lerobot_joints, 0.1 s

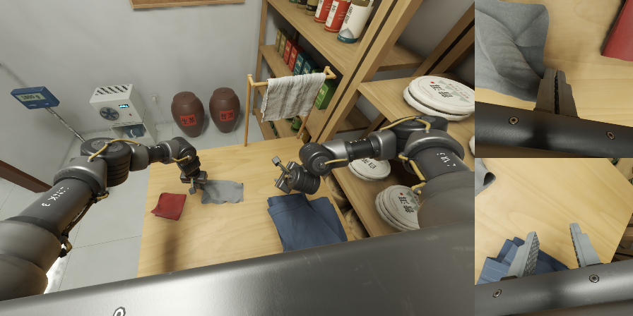R joints 67 42 -107 123 -55 -65 105, 460 -245 985, 57 0 -82, 64 -63 44, 42. L joints 67 7 -115 59 -55 -7 -48, 533 123 844, 1 0 -100, 23 97 0, 2. Torso joints 939. Base. Head -9 54. Camera 122 -11 1625, 58 -9 -81, -15 -99 0
{"right_j1.pos": 67.4, "right_j2.pos": 42.1, "right_j3.pos": -107.1, "right_j4.pos": 123.4, "right_j5.pos": -55.0, "right_j6.pos": -64.8, "right_j7.pos": 105.0, "right_grip.pos": 38, "left_j1.pos": 67.0, "left_j2.pos": 6.7, "left_j3.pos": -114.8, "left_j4.pos": 58.8, "left_j5.pos": -54.7, "left_j6.pos": -6.9, "left_j7.pos": -47.9, "left_grip.pos": 2, "t1.pos": 938.9, "forward.pos": 0.0, "left.pos": 0.0, "turn_left.pos": 0.0, "pan.pos": -8.5, "tilt.pos": 54.4}

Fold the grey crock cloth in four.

{"right_j1.pos": 67.4, "right_j2.pos": 42.2, "right_j3.pos": -107.1, "right_j4.pos": 123.4, "right_j5.pos": -54.9, "right_j6.pos": -64.8, "right_j7.pos": 104.8, "right_grip.pos": 38, "left_j1.pos": 65.6, "left_j2.pos": 5.9, "left_j3.pos": -115.7, "left_j4.pos": 54.5, "left_j5.pos": -53.5, "left_j6.pos": -5.0, "left_j7.pos": -50.3, "left_grip.pos": 5, "t1.pos": 939.0, "forward.pos": 0.0, "left.pos": 0.0, "turn_left.pos": 0.0, "pan.pos": -8.6, "tilt.pos": 54.3}
